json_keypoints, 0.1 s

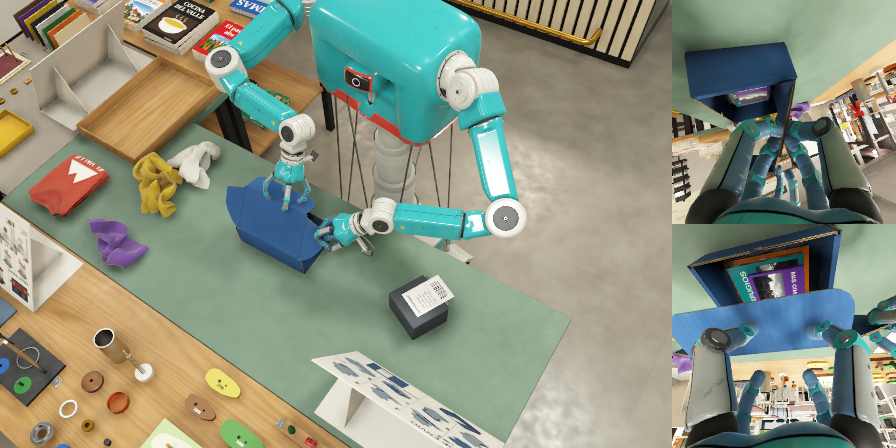R 443 11 213, 39 1 -92, 62 74 27, 72, tips 0 -44 124, 40 0 123, 0 41 123, -41 0 123. L 443 139 150, 48 -65 -59, 59 74 -33, 5, tips 0 9 120, 6 0 119, 0 -9 121, -7 0 120. Base. Camera 951 882 1501, -35 -45 -82, -71 70 -8
{"right": {"points": [396.8, 9.8, 323.6, 414.7, -22.5, 200.5, 471.8, 45.1, 225.4], "thumb": [0.0, -44.1, 123.8], "index": [40.0, 0.0, 123.3], "middle": [0.0, 41.2, 123.1], "ring": [-41.5, 0.0, 122.9]}, "left": {"points": [384.8, 217.0, 221.1, 450.0, 148.3, 146.4, 435.4, 130.1, 154.4], "thumb": [0.0, 9.4, 120.1], "index": [6.3, 0.0, 119.0], "middle": [0.0, -8.7, 121.3], "ring": [-7.4, 0.0, 120.3]}, "base": [0.0, 0.0, 0.000]}

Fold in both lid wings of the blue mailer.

{"right": {"points": [396.6, 11.5, 320.8, 417.3, -20.1, 198.8, 471.5, 44.0, 222.6], "thumb": [0.0, -40.4, 123.2], "index": [50.1, 0.0, 125.3], "middle": [0.0, 39.7, 123.1], "ring": [-39.9, 0.0, 122.9]}, "left": {"points": [383.6, 219.4, 217.1, 446.5, 149.6, 141.8, 434.9, 134.8, 148.5], "thumb": [0.0, -6.9, 108.7], "index": [-14.9, 0.0, 101.6], "middle": [-0.5, 17.9, 99.1], "ring": [18.4, -1.0, 99.2]}}
